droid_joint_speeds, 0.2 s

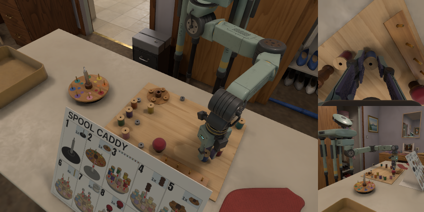R joints -72 96 87 84 84 94 112, 730 285 48, 0 0 -100, 82 -57 0, 26. Torso joints 591. Base. Camera 1168 325 709, -60 -32 -73, -52 85 5

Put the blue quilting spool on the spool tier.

[0.04, 0.14, -0.12, -0.02, -0.13, 0.13, -0.04, 0.85, 0.000, 0.000, 0.000, 0.00]
